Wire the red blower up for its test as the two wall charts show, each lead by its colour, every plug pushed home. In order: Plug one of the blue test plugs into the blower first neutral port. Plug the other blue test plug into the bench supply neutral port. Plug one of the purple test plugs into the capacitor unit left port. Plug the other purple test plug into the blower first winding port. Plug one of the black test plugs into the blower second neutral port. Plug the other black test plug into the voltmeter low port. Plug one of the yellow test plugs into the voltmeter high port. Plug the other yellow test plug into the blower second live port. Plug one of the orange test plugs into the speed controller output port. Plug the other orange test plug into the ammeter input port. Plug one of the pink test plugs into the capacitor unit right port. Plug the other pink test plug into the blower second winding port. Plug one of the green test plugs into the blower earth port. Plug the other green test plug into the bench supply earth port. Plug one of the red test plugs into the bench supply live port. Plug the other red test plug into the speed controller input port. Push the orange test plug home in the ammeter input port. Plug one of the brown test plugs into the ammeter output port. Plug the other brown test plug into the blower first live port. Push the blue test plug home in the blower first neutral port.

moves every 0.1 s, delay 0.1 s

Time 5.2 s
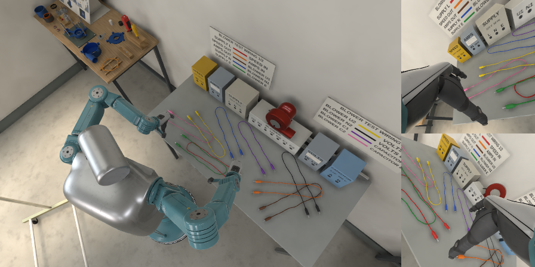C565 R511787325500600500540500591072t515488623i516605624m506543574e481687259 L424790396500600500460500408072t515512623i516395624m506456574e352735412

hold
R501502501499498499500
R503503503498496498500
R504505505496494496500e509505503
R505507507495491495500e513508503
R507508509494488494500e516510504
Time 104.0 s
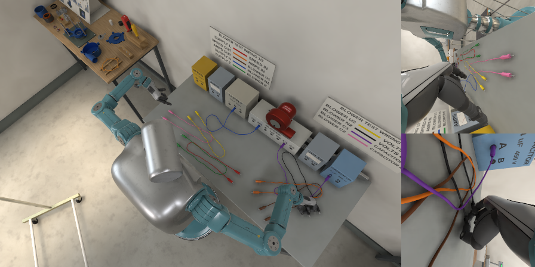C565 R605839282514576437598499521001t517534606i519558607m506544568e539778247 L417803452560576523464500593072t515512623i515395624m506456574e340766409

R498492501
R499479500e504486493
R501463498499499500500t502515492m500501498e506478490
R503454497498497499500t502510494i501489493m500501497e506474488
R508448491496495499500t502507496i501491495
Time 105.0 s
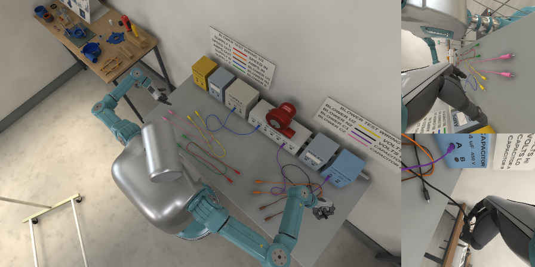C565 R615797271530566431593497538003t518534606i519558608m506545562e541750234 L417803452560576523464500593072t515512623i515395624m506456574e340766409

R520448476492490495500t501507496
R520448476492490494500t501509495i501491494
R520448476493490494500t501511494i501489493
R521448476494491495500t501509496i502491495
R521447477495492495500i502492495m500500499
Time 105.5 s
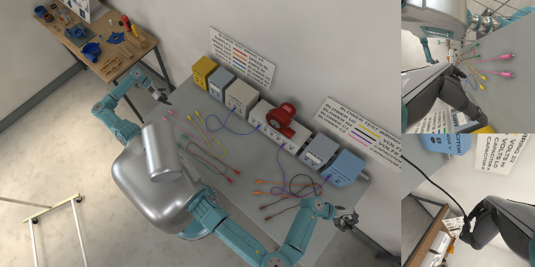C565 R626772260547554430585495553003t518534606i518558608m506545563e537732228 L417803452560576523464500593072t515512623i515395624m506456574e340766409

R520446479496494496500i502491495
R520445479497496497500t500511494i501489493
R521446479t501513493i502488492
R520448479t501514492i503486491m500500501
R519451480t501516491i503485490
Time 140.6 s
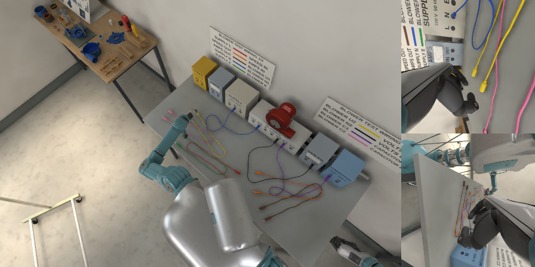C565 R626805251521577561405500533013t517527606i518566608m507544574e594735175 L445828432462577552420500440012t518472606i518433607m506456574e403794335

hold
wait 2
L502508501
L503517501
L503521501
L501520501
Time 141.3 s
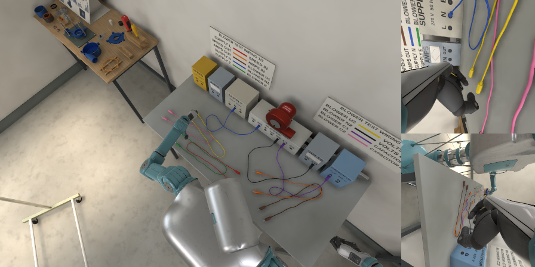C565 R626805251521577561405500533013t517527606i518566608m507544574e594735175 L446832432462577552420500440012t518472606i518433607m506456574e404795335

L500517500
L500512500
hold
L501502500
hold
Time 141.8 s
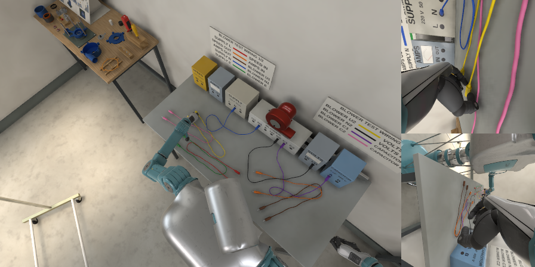C565 R626805251521577561405500533013t517527606i518566608m507544574e594735175 L446839433462576552420500440012t517472606i517434607m506456574e407797334

Lt500501501
L500502499i499499501
Lt500496501i500504501
hold
Li501505500
Lt501497500i501505500
Li501505500
Li501505500
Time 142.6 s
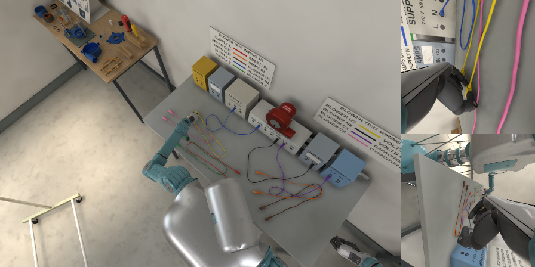C565 R626805251521577561405500533013t517527606i518566608m507544574e594735175 L446839433462576552420501440006t517468607i518438608m506456574e407797334

Lt500498500i500505500
Lt500497500i500505500
Lt501499499i500502499
Lt502492495i502508495m500500498
Lt502486491i503513491m500500497
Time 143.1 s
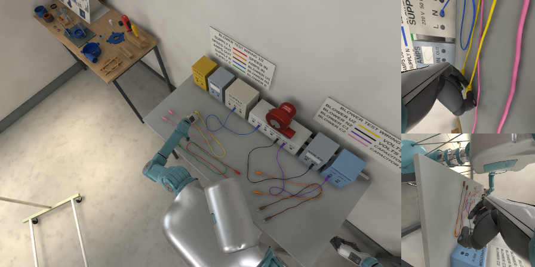C565 R626805251521577561405500533013t517527606i518566608m507544574e594735175 L446839433462576552420501440002t517466606i518442607m506456574e407797334

Lt502484491i503515491m500500497
L499496500t502483491i503516491m500500497
L499484500m500500497
L502469499500501500500t502485491i503515491m500500497
L506458495500504500500t502489494i502511494m500500497
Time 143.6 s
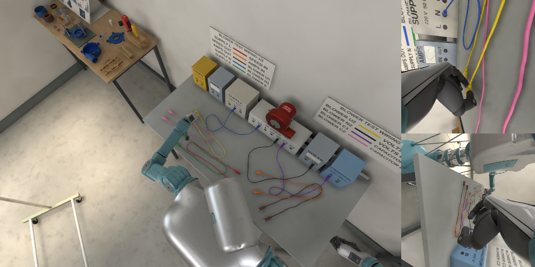C565 R626805251521577561405500532013t517527606i518566608m507544574e594735175 L446835433462577552420500440002t517466606i519442608m506456569e406796334

L517460487500506499500t501492496i501508496m500500497
L533472476500508499500i502508495m500500497
L544485467500510499500t501489494i502510494m500500497
L549493464500511499500t501488493i502512493m500500497
L549497463500512499500t501486492i502513492m500499498
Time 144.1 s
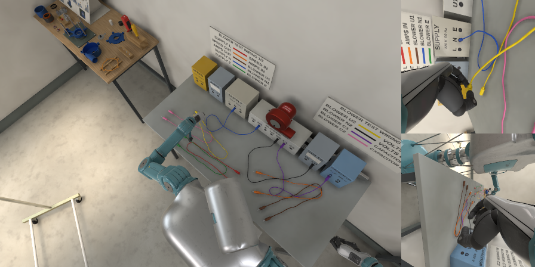C565 R626805251521577561405500533013t517527606i518566608m507544574e594735175 L462820422470577557412501452002t518466606i519442608m506456565e403793336

L549498463500513498500t501484491i503515491
L549498463499514498500t501488493i502511493m500499499e514510501
L549497463499515498500t501491495i502508495m500499499
L549497463499515498500t501490494i502510494
L549498463499515498500t501491495i502509495
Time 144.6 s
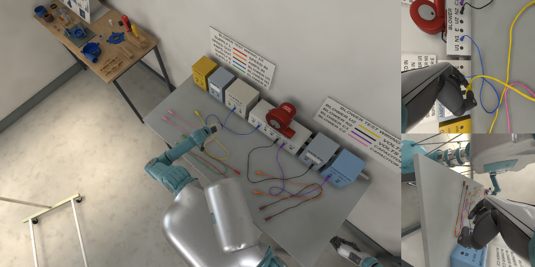C565 R626805251521577561405500533013t517527606i518566608m507544574e594734175 L489818404487578562403504475003t518466606i519442608m506455562e409798337

L549497463499516498500
L549497463499517498500t501490495i502510494
L548498463499517497500t501488494i502512493
L548499463499516497500t501486493i502513492e531512504
L549500463499516498500t501484491i503515490e534512503
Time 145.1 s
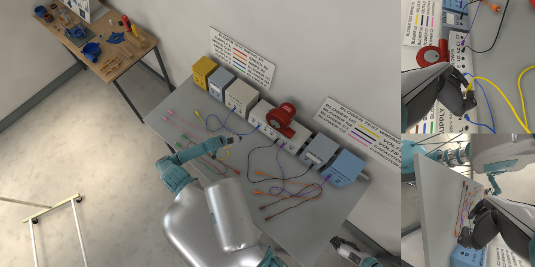C565 R626805251521577561405500533013t517527606i518566608m507544574e594735175 L519817383510578562400507506003t518466607i519442608m506454562e425804342

L549500464499517498500t502483490i503516489e535510503
L548501464498517498500
L548502463498516498500
L549501463498516498500
L549501463498516498500
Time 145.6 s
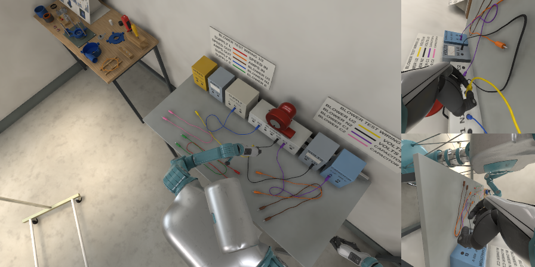C565 R626805251521577561405500533013t517527606i518566608m507544574e594735175 L543818366527579555406510532003t517466607i518443608m506454562e440808343

L549501464498515498500
L548502464499515499500
L548502463499514499500e543498493
L549501463498513499500e543493496
L550501463498513499500e542482509
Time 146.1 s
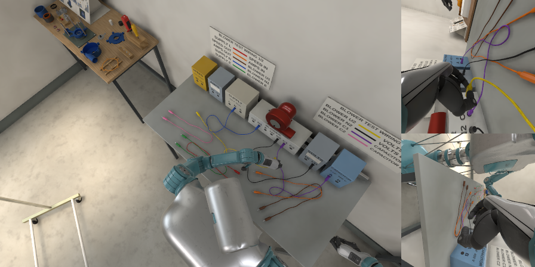C565 R626805251521577561405500533013t517527606i518566608m507544574e594735175 L570819347542579544417513555003t518466607i518443608m506454562e462808343

L549502465498512499500e543478510
L548507476498510499500e541480502
L547513493498509499500e538481498
L541516509499507499500
L532515519499504499500
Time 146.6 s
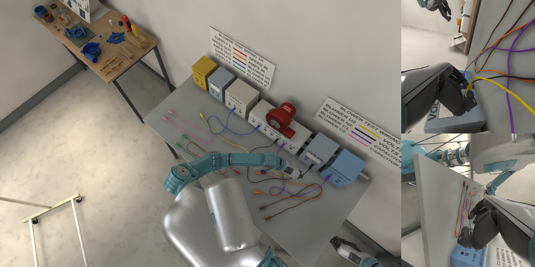C565 R626805251521577561405500533013t517527606i518566608m507544574e594735175 L596823336550580534430515569003t518466607i518443608m506454562e485798345

L523511521499502499500
L516506518
L510502512
Lt501486492i503513492
L501500502t500491495i502509495m500500499
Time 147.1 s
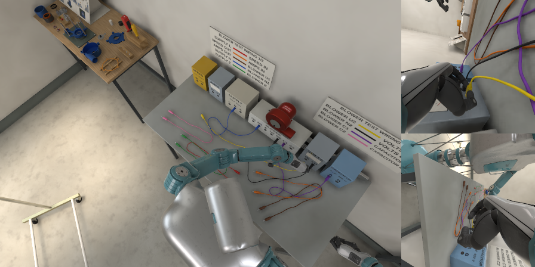C565 R626805251521577561405500533013t517527606i518566608m507544574e594734175 L606827345552580532432516571003t518466607i518443608m506454562e495790345

Lt500492496i502508496
Li502508495m500501500
Lm500500501
hold
hold
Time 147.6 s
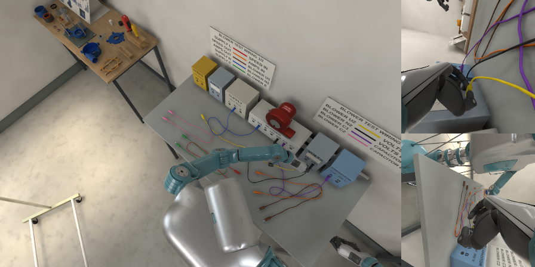C565 R626805251521577561405500533013t517527606i518566608m507544574e594735175 L606827345552579532432516571003t517466607i519443608m506455562e495790345

L501501501502498498500
L502501502504496496500
L505501504
L507500507
L507499507501500500500
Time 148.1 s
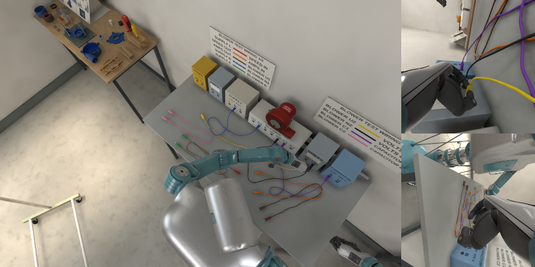C565 R626805251521577561405500533013t517527606i518566608m507544574e594735175 L607827346553577536430516570003t518467607i519443608m506455563e495790344

L507498509501501499500t500491495i501509495
Lt500489494i501511494
L503500505t500487493i502512493
Lt500485492i503514492
Lt500483491i503515491
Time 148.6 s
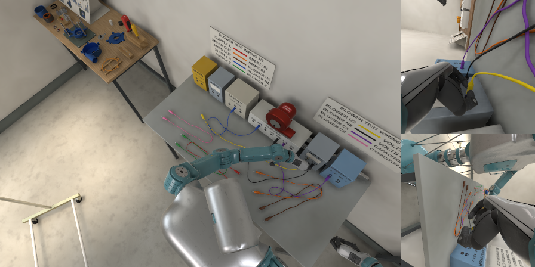C565 R626805251521577561405500533013t517527606i518566608m507544574e594735175 L609827347554576536431516570003t519467607i518443607m506455563e497789345

Lt500483490i503516490
hold
hold
hold
hold
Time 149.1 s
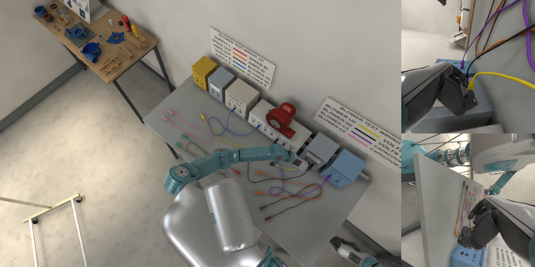C565 R626805251521577561405500532013t517527606i518566608m507544574e594735175 L609827348554576536431516570003t519466606i520443607m506455563e497789345

hold
hold
L496500497500499500500
L491500492
L491501492500499501500t500485492i502514491
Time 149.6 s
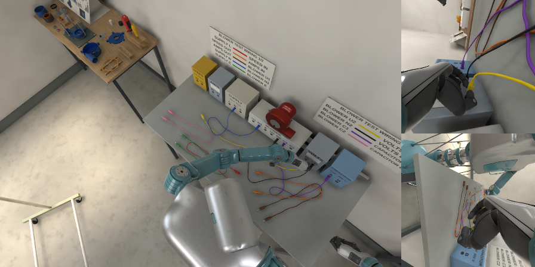C565 R626805251521577561405500532013t517527606i518566608m507544574e594735175 L607827346554576537430516570002t518466606i520443608m506455563e495791345

Lt500489495i501511493m500500499
Lt500493497i501508495
hold
hold
Lm500500501
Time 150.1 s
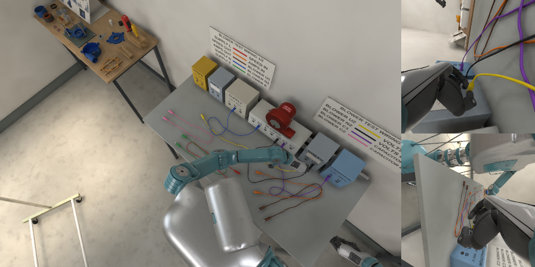C565 R626805251521577561405500532013t517527606i518566608m507544574e594735175 L606827345553576537430515569002t517466606i519443608m506455562e494792345

hold
hold
L501499500497499503500
L503499502494497505500
L508499507495498504500e512486503
L510500511e513482506
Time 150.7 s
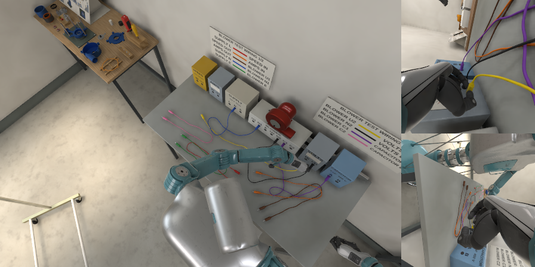C565 R626805251521577561405500533013t517527606i518566608m507544574e594735175 L607827346550580535428516567003t517466607i519443608m506454563e496790344

L509499510e510484505
L507499508500501499500e507489503
L504500505t502492496i501506497e505494502
Lt502492496i501506498
Lt500500502i499500503m500502512
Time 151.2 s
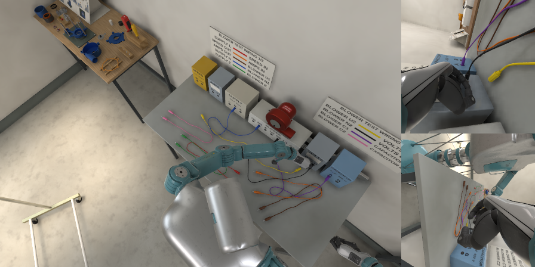C565 R626805251521577561405500533013t517527606i518566608m507544574e594735175 L610826350549581533428516568000t517461604i520449604m506454563e500784347

Lt500499503
Lt500498502
L501500501t500499500
L503500504501502500500t500498498i500502499m500500498
L506499507501503500500m500500497e509489500
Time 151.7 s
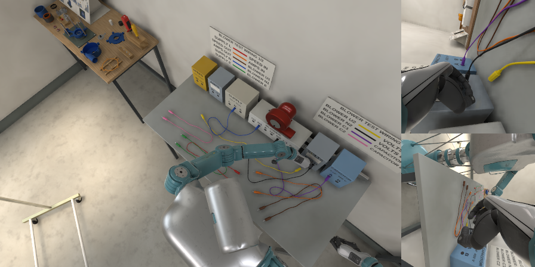C565 R626805251521577561405500532013t517527606i518566608m507544574e594735175 L610826350549581533428516568000t518460607i519448608m506457574e500783347

L507500508m500500497e510487500
L507500510i500502499m500500497e509489498
L506500510500499500500
Lt501497499i501503499m501499498
Lt501495498i501505498m501500497
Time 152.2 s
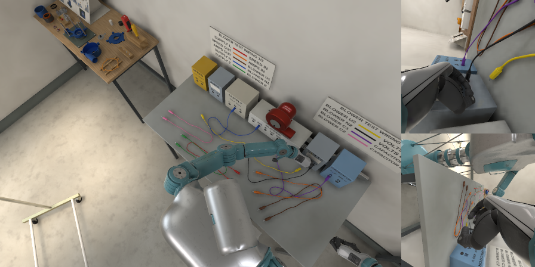C565 R626804250521576561405500533013t517527606i518566608m507544574e594735174 L612826351551580532432516571000t518460606i519449607m506457569e503780347

Lt500494497i501505497m501500497
Lm501500498
L503500507499498501500t500497498i500501498
L500500502500499500500t499504499i499493500m501500502e498498505
L494501496t499510501i498487501e490501512
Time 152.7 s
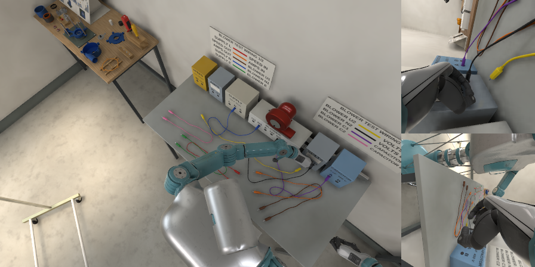C565 R626805251521576561405500533013t517527606i518566608m507544574e594735175 L612826350552579532432516572000t518460606i519450607m506456567e503780347

L486502490500497500500t499511502i498487501m500502505e483506515
L482503484500496499500i499491501m500501504e480512512
L483502484500496499500t500503500
L488502490m500499503
L495501496500499500500m500499502
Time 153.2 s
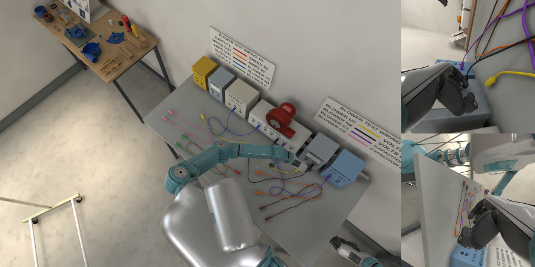C565 R626805251521577561405500532013t517527606i518566608m507544574e594735175 L605827345551578536429516568009t517471607i518435608m507458572e494785352

hold
Lt500499500i500501500
hold
hold
L493505501503506501500t500503500i500498500
L486511501505513503500t500503500
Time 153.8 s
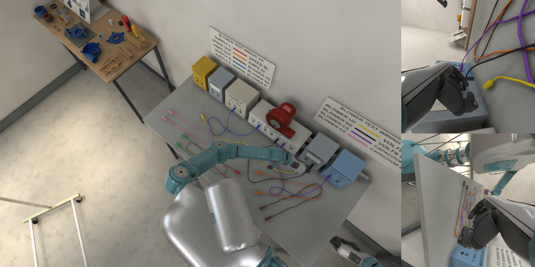C565 R626805251521577561405500532013t517527606i518566608m507544574e594735175 L605827344551578536428516568009t517470606i518436608m507457574e493785352

L487517500508519504500
L494518498509522503500
L503513493507519502500
L508505490505513501500
L506501492503507501500
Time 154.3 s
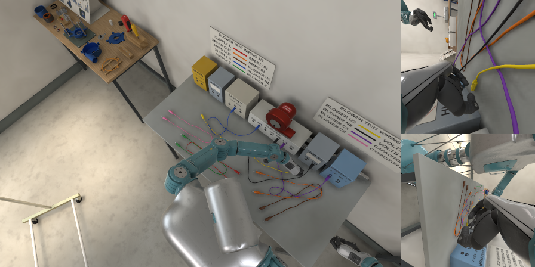C565 R626805251521577561405500533013t517527606i518566608m507544574e594735175 L601834343557577529452503588012t517473606i518434608m507457574e495782354

hold
hold
hold
hold
L499506501
L499512502
